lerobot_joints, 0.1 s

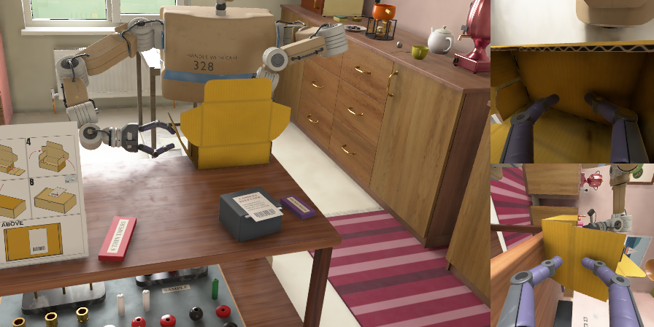R joints 65 53 -83 74 -26 69 43, 420 -196 870, -6 100 -6, 0 6 100, 29, tips 0 -24 146, 0 22 146. L joints 107 14 -108 106 -51 -6 102, 412 18 829, 22 -37 -90, -12 91 -40, 39, tips 0 27 146, 0 -28 146. Torso joints 391. Base. Camera 1841 -255 1497, -88 19 -44, 18 98 6
{"right_j1.pos": 64.5, "right_j2.pos": 53.3, "right_j3.pos": -82.8, "right_j4.pos": 74.2, "right_j5.pos": -25.7, "right_j6.pos": 68.9, "right_j7.pos": 42.6, "right_grip.pos": 23, "right_thumb_x.pos": 0.0, "right_thumb_y.pos": -23.7, "right_thumb_z.pos": 146.1, "right_index_x.pos": 0.0, "right_index_y.pos": 22.4, "right_index_z.pos": 146.1, "left_j1.pos": 107.2, "left_j2.pos": 13.5, "left_j3.pos": -108.1, "left_j4.pos": 106.1, "left_j5.pos": -50.8, "left_j6.pos": -5.5, "left_j7.pos": 102.1, "left_grip.pos": 31, "left_thumb_x.pos": 0.0, "left_thumb_y.pos": 27.2, "left_thumb_z.pos": 145.8, "left_index_x.pos": 0.0, "left_index_y.pos": -28.4, "left_index_z.pos": 146.5, "t1.pos": 390.5, "forward.pos": 0.0, "left.pos": 0.0, "turn_left.pos": 0.0}

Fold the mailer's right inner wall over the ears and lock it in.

{"right_j1.pos": 68.4, "right_j2.pos": 49.3, "right_j3.pos": -85.3, "right_j4.pos": 73.6, "right_j5.pos": -27.8, "right_j6.pos": 68.7, "right_j7.pos": 42.5, "right_grip.pos": 25, "right_thumb_x.pos": 0.0, "right_thumb_y.pos": -23.8, "right_thumb_z.pos": 146.1, "right_index_x.pos": 0.0, "right_index_y.pos": 24.1, "right_index_z.pos": 146.5, "left_j1.pos": 106.4, "left_j2.pos": 13.7, "left_j3.pos": -108.5, "left_j4.pos": 106.2, "left_j5.pos": -50.2, "left_j6.pos": -6.1, "left_j7.pos": 101.7, "left_grip.pos": 41, "left_thumb_x.pos": 0.0, "left_thumb_y.pos": 41.0, "left_thumb_z.pos": 147.7, "left_index_x.pos": 0.0, "left_index_y.pos": -28.2, "left_index_z.pos": 146.4, "t1.pos": 390.1, "forward.pos": 0.1, "left.pos": -0.1, "turn_left.pos": 0.0}
